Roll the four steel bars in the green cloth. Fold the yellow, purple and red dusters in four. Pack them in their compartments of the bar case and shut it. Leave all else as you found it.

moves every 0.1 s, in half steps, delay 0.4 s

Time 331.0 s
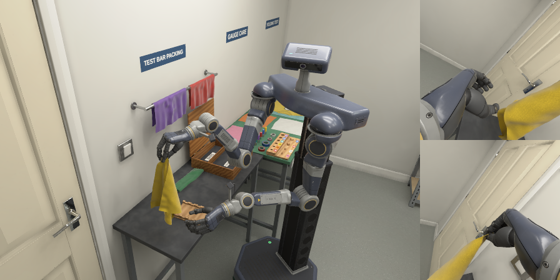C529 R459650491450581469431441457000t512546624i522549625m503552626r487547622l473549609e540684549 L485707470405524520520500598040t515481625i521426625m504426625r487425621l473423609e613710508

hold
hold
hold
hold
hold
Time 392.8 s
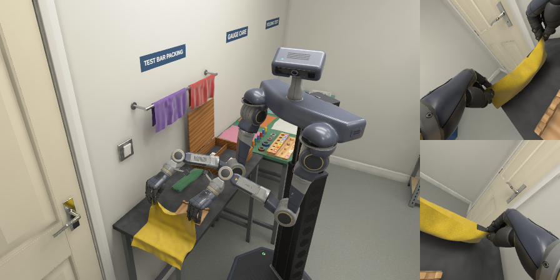C529 R439726516480595477438470428000t511549623i522550626m502555628r487547622l473549609e536706557 L486726489477595480573530561000t518447620i521440627m505463620r488454621l472451609e586709482

R488522475505502497500 L488524475506500494500
R488522475504500495500 L489522477506500494500
R487522478506500494500 L489524477504500495500
R488524479507500496500 L487524478504500495500
R491524480507500496500 L490524478506500494500
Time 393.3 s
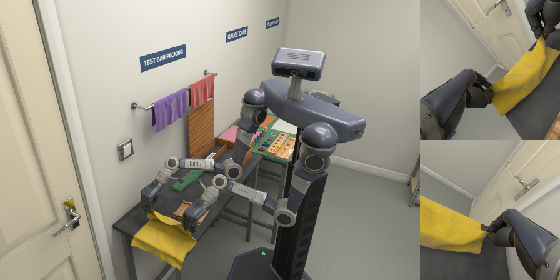C529 R435733509485597483436478426000t511549622i522550626m502555628r487547622l473549609e532703552 L482733482482597485574523563000t518447620i521440627m505463620r488454621l472451609e584709482

R492520482505500497500 L492520482506500494500
R494514485503500498500 L495516487504500495500
R497512490503500498500 L497512490
L500506496
R502500499
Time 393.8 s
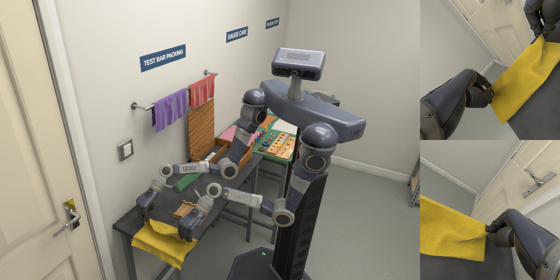C529 R431740503490599489435485425000t511549622i522550626m502555628r487547622l473549609e526699548 L478740476488599490576515564000t518447620i521440627m505463620r488454621l472451609e581708481

hold
hold
hold
hold
R502498499
hold
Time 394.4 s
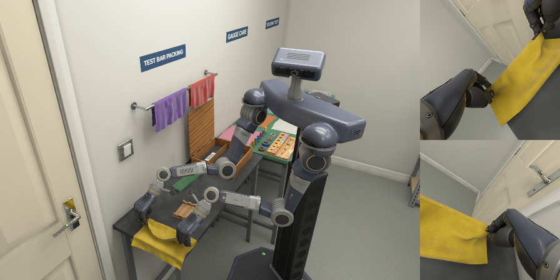C529 R430743501492599491435488425000t511549622i522550626m502555628r487547622l473549609e524697547 L477743474490599492576513564000t518447620i521440627m505463620r488454621l472451609e580708481

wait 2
R504494502 L502492503
R506486506498500501500 L503486505
R511480510497500502500 L508480509498500501500
R510476513 L510478513497500502500
R511472515497500502500 L511474515497502502500
R512472516498500504500 L511472515498502504500
R513472518498500504500 L512470516498500504500
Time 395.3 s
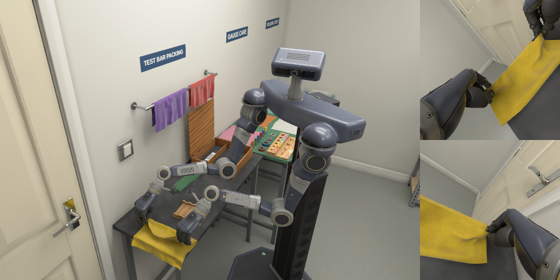C529 R431741501491599490435487425000t511549622i522550626m502555628r487547622l473549609e524698547 L478741474490599492576513564000t518447620i521440627m505463620r488454621l472451609e580708481

R513472518495500503500 L513472518498500504500
R513472518495500503500 L514474520495500503500
R512472521498500504500 L514474520495500503500
R512474521496500505500 L513472518496500505500
R514472520495500503500 L514472520496500505500
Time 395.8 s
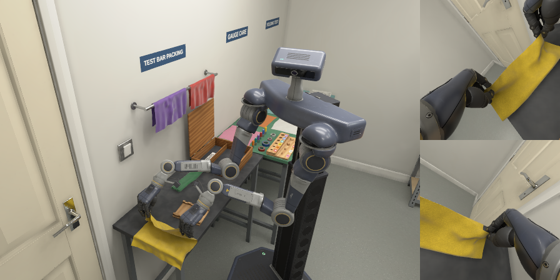C529 R433734506489599487435483426000t511549622i522550626m502555628r487547622l473549609e528700549 L480734478487599489576517563000t518447620i521440627m505463620r488454621l472451609e581708482

R515472521495500503500 L515472521496500505500
R515472521496500505500 L515474521496500505500
R516476523496500505500 L515476521496500505500
R516478523495500503500 L516478523496500505500
R516482523495500503500 L517482525496500505500
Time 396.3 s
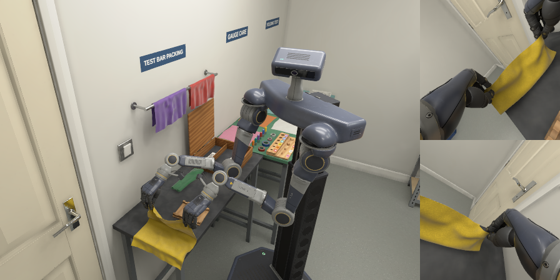C529 R436727511485597483436477426000t511549622i522550626m502555628r487547622l473549609e531703552 L483727484483597485575523562000t518447620i521440627m505463620r488454621l472451609e583708482

R517486525496500505500 L517486525498500504500
R518488527496500505500 L517488525498500504500
R518490527497500502500 L518490527498500504500
R518492527497500502500 L519492528498500504500
R517492529 L519494528498500504500
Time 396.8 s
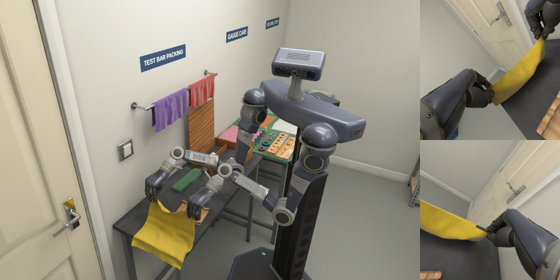C529 R440721517481596478437471428000t511549622i522550626m502555628r487547622l473549609e535705555 L487721490479596481574528561000t518447620i521440627m505463620r488454621l472451609e584708483

R519494528498500501500 L518494527
R517494525497500502500 L517496525498500501500
R514498520 L514498520498500501500
R511498515 L511498515498500501500
R507500508 L507498508
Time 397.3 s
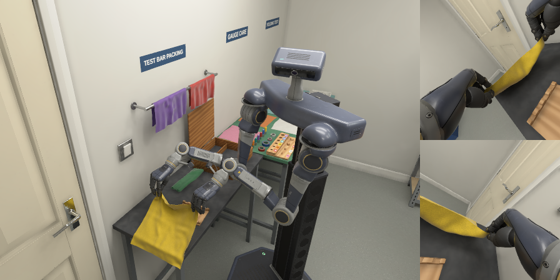C529 R444719525479595476438468429000t511549622i522550626m502555628r487547622l473549609e540707559 L491719497475595479573532560000t518447620i521440627m505463620r488454621l472451609e585709484

hold
hold
hold
hold
hold
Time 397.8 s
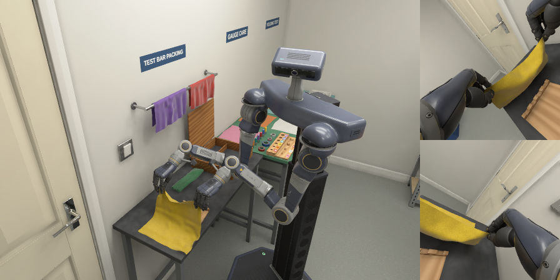C529 R446719529478594474438466429000t511549622i522550626m502555628r487547622l473549609e542708561 L493718501475594478573533560000t518447620i521440627m505463620r488454621l472451609e585708484

R503498501499500503500
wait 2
R501498497500500500500
R498498492 L500502493501500502500
R496500486 L497504488501498502500
R493504481502500499500 L494508482502498499500
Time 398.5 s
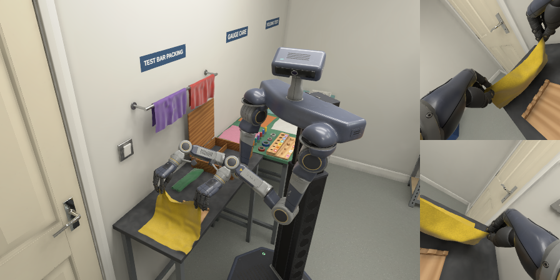C529 R446719529477594474438466429000t511549622i522550626m502555628r487547622l473549609e543708561 L493718501475594478573533560000t518447620i521440627m505463620r488454621l472451609e584708484

R490508478505500497500 L490508478503500498500
R488510475505500497500 L487510473504500495500
R487512473505500497500 L486512471504500495500
R487514473505500497500 L486514471502500496500
R487514473503500498500 L488516475503500498500
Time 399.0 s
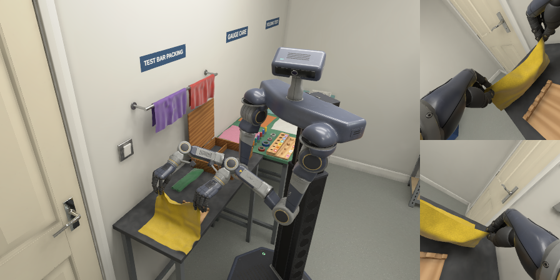C529 R445719526478594475438466429000t511549622i522550626m502555628r487547622l473549609e541708560 L492719499475594479572533561000t518447620i521440627m505463620r488454621l472451609e585709484

R487514473503500498500e486490480 L487516473503500498500
R487514473503500498500 L487516473502500496500
R487516473505500497500 L487516473502500496500
R488518472504500495500 L488518475504500495500
R488518475502502496500 L488518475504500495500
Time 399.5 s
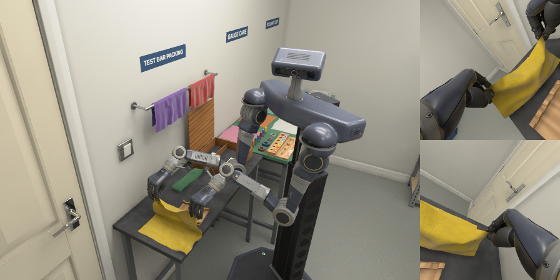C529 R441723519481596479437472427000t511549622i522550626m502555628r487547622l473549609e537706557 L488723492478596482573528562000t518447620i521440627m505463620r488454621l472451609e585709483

R489518477505502497500 L488518475505500497500
R488518475505500497500 L488518475503500498500
R488518475505500497500 L488518475502500496500
R489520477503500498500 L488520475504500495500
R489520477503500498500 L487522478504500495500
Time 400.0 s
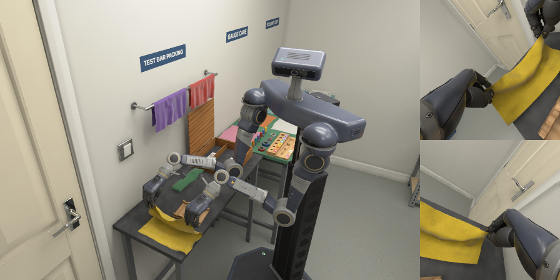C529 R437728512485597483436477427000t511549622i522550626m502555628r487547622l473549609e533703553 L484729485483597486575523563000t518447620i521440627m505463620r488454621l472451609e584708482

R489520477505500497500 L490522478502500496500
R488522479505500497500 L490522478502500496500
R490522478503500498500 L490522478505500497500
R491522480503500498500 L488522479505500497500
R491522480504500495500 L490522483502500496500
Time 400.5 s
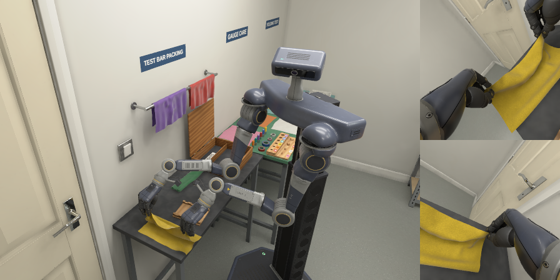C529 R433734506488598487435482426000t511549622i522550626m502555628r487547622l473549609e528700549 L480735478487599489575517564000t518447620i521439627m505463620r488454621l472451609e582708482

R491518484504500495500 L493520483502500496500
R493514488503500498500 L494516485502500496500
R497510490 L497510490503500498500
L500504496502500499500
R502500499
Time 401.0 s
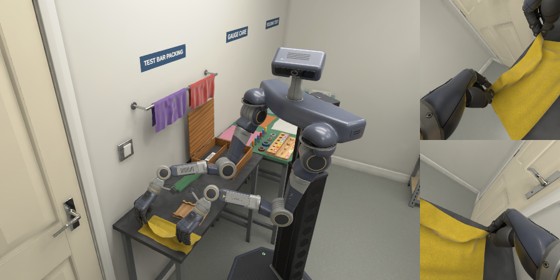C529 R430741500492599491435488425000t511549622i522550626m502555628r487547622l473549609e523697546 L477741473491599492576512564000t518447620i521439627m505463620r488454621l472451609e579707481

hold
hold
R503498501502500499500
hold
R501500497 L502502499502500499500
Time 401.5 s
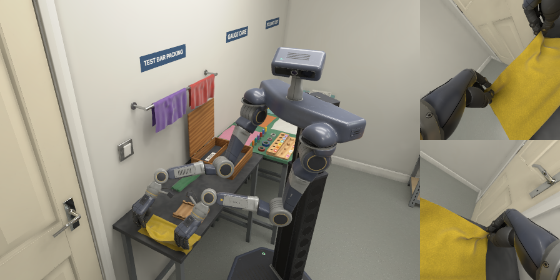C529 R428744498493599493435490425000t511549622i522550626m502555628r487547622l473549609e521695545 L476744471493600494576509564000t518447620i521439627m505463620r488454621l472451609e578707481

R500504496 L499504498502500496500
R497506495 L498506497506498494500
R497510495 L500510496507498491500
R496512493 L499512494507498491500
R496512493498498501500 L497510495507498491500
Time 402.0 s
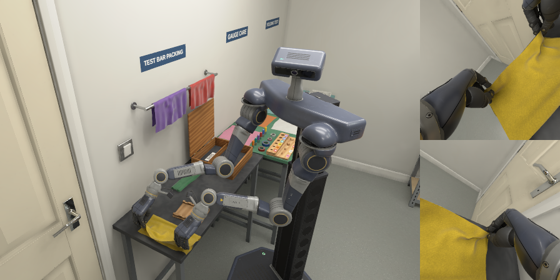C529 R428744498494600493435491425000t511549622i522550626m502555628r487547622l473549609e520695545 L476744470493600495576508564000t518447620i521439627m505463620r488454621l472451609e578707481

R496510493 L497510495507498491500
R497510495 L498510497507498491500
R497506495 L500508496506498494500
R497504495t509532481 L501506497t502478486i499524490
R500502496t507523488i497483492m502488493r500503500l499503500 L498502497502500499500t500486492i499521492m499495502r499497500l500497501
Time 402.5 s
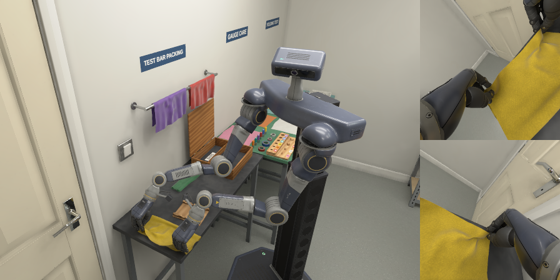C529 R427747496494600493436490424000t511549622i522550626m502555628r487547622l473549609e518693545 L475747469501600501575499566000t518447620i521440627m505463620r488454621l472451609e574705481

R500498496t505506497i498494497m502493495r500505500l500504499 L498500497t498502500i499512496m499488504r499493500l499494500
R497498495t504486502i499509500m502505498r500512500l500512500 L497500495t496518504i499501498m499483504r500487501l499486501
R497498495t504490502i499503499m502498497r500505500l499505500 L497500495t497516504i501504498m500485504r500492500l500493500
R498496497t505480502i499512499m502505497r500508499l500509500 L497498495t497523504i500497498m500480503r500491500l500492500
R500496496t503490501i500506500m501502499r500503500l500504500 L497498495t499511502i500497500m500488502r500496500l501496499
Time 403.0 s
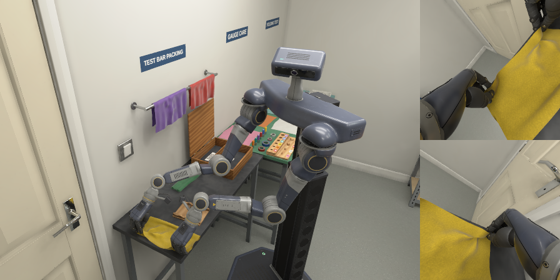C529 R425749494494600493436490424000t511549622i522551626m502556628r487548622l472550609e516691544 L474749469505600505574493566000t518448620i521439627m505461620r488452621l472450609e571704481

R500498496t501489500i500511500m500510500r500509500l500509500 L497498495t500509501i500492501m500490501r500492500l500493500
R498498497t499495500i500506501r500508500l500508500 L498498497t501503500r500494500l500493500
R499498498t499497500 L499500498m500498500l500495500
Rr500503500 Li500499500
R498496497 L498498497
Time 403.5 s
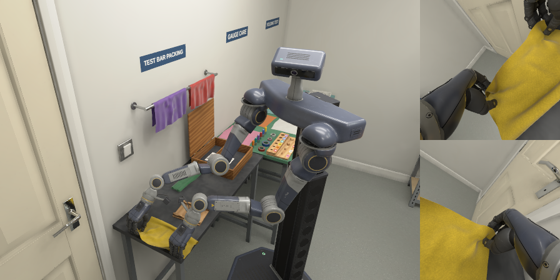C529 R424749493494600493436490424015t516531624i521561625m505560624r487559621l472561609e515690543 L473749467505600505575493566018t514471625i521438625m504437625r487439622l472437609e569704480

R495494491 L494494494
R494492490 L492492491
R495488491 L493490492
R496478493 L494480494
R497470495 L495470496
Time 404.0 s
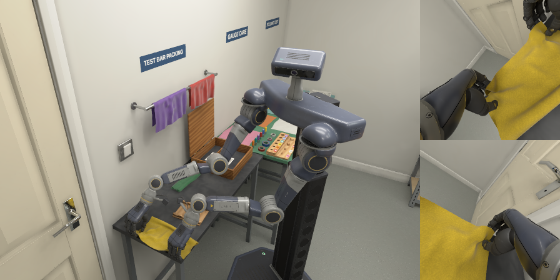C529 R423749492494600493436490424025t515527624i521566626m504567625r487567621l472569609e514689543 L472749466505600505574493566024t515473624i521434626m504434625r487433621l473431609e568703480

R500462496 L498462497
R501456497 L501456497
R502456499 L502456499
R503462501 L500462500
R503478501 L500478500
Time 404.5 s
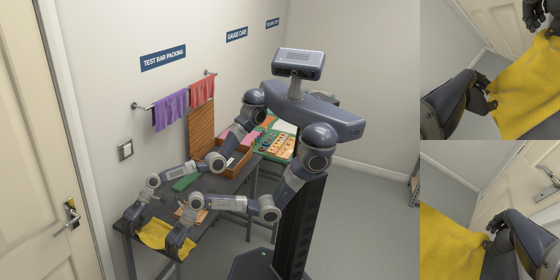C529 R421744489494600493436490424025t515527624i521566626m504567625r487567621l472569609e511686542 L469744464505600505574493566024t515473624i521434626m504434625r487433621l473431609e566702480

L503492501
R502498499
hold
hold
hold
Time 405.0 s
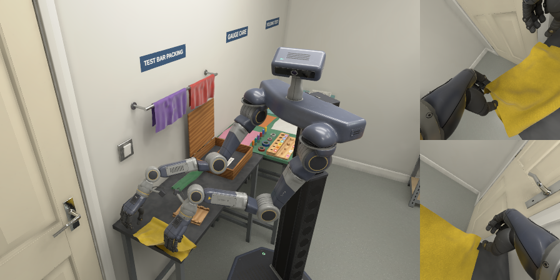C529 R421735489494600493436490424025t515527624i521566626m504567625r487567621l472569609e512686541 L469736464505600505575493566024t515473624i521434626m504434625r487433621l473431609e564701480

hold
L499498498t500496499i500503499m500501499r500506500l500507500
L497500495t501487497i500507498m500503499
L497500495t500495500i500505500m500504500l500505500
L497498495r500505500l500504500
L495498496t499501502i500502501m500504501l500503500
L496498498t499498500i500504500m500504500r500505500l500505500
L498498497t500496500i500505500m500505500r500505500l500505500
